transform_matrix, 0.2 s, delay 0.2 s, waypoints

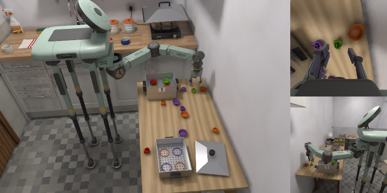R 832 8 205, 0 -1 -100, 92 -38 0, 56. Base. Camera 422 -1357 1311, 1 75 -66, 100 -5 -4
matrix: 0.385 0.923 -0.003 0.832 0.923 -0.385 -0.008 0.008 -0.009 0.000 -1.000 0.205; gripper: 0.056
base: 0.000 0.000 0.000

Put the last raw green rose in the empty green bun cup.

matrix: 0.384 0.923 -0.002 0.830 0.923 -0.384 -0.008 0.007 -0.008 0.001 -1.000 0.172; gripper: 0.053
base: 0.000 0.000 -0.001
